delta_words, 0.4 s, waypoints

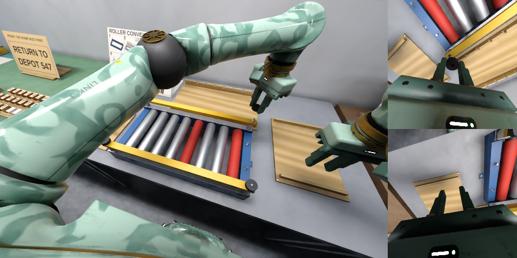R 320 311 133, 1 100 1, -95 1 30, 33. L 213 295 330, -1 100 0, -38 0 92, 29. Base. Head 17 52. Camera 467, 0 78 62, 100 0 0

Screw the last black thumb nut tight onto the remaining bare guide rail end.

R right 0 L right 11 down 10 near 1 tipaway 0 close 29 B500500500 E499500
